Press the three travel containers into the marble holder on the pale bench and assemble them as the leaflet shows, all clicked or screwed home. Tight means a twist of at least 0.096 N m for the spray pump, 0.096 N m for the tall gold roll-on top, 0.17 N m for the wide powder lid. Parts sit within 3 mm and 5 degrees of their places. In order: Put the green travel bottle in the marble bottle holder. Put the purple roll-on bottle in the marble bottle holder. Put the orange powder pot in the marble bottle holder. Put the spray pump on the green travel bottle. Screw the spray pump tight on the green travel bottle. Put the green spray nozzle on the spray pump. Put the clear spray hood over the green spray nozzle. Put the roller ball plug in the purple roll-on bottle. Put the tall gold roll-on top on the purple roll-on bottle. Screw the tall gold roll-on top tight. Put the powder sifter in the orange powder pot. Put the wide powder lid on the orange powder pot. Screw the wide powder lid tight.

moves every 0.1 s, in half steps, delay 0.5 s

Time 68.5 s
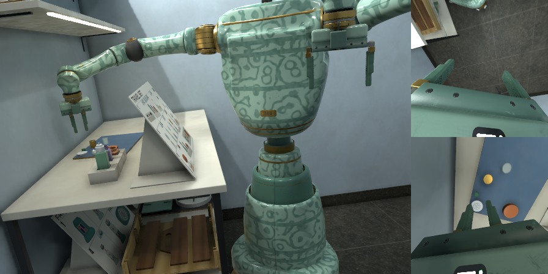C516 R363574559494599515589499545030e426498586 L573532432500600500591500459110e643481453

hold
hold
hold
hold
R502520498
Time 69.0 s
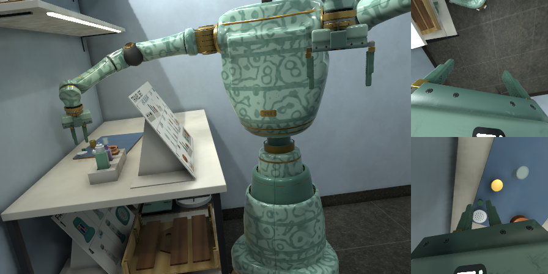C516 R361582560492599515588500548030e426500582 L573532432500600500591500459110e643481453

R502538498500500500490
R500542500
R500534500
R500518500
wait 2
R500498502500500500480
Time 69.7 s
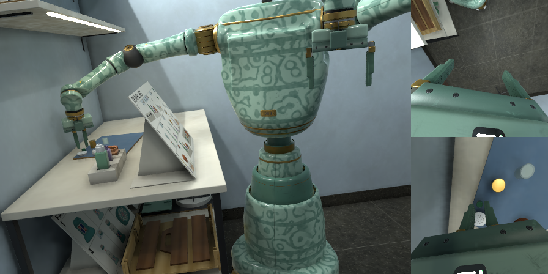C516 R361587560492598515588500548020e426502580 L573532432500600500591500459110e643481453

hold
hold
R502500500
hold
hold
hold
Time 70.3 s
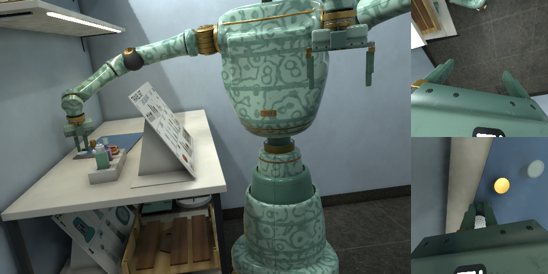C516 R361591560492598515588500548020e426505577 L573532432500600500591500459110e643481453

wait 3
R500472500
R504444498500502500500
R519420492500504500500
R534408481500506500500
R551412462500508498500
